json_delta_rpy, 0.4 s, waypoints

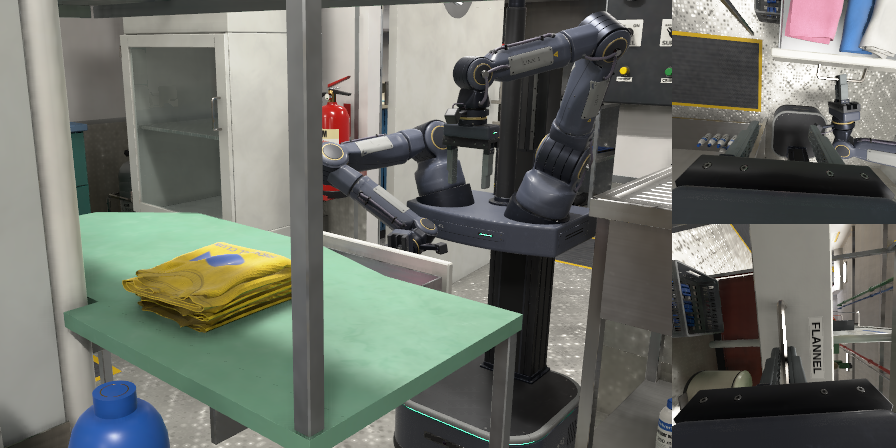R 529 0 758, 97 22 -14, 14 2 99, 10. L 458 169 980, 0 0 -100, -1 -100 0, 71. Base. Camera 1727 923 1267, -72 -64 -26, -67 75 0

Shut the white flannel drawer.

{"right": {"position": {"x": 155.6, "y": -0.5, "z": 0.1}, "rotation": {"roll": -0.6, "pitch": -0.2, "yaw": 0.0}, "grip": 0.05}, "left": {"position": {"x": 0.0, "y": 0.2, "z": 0.0}}, "base": {"forward": 0.2, "left": 0.0, "turn_left": 0.0}}
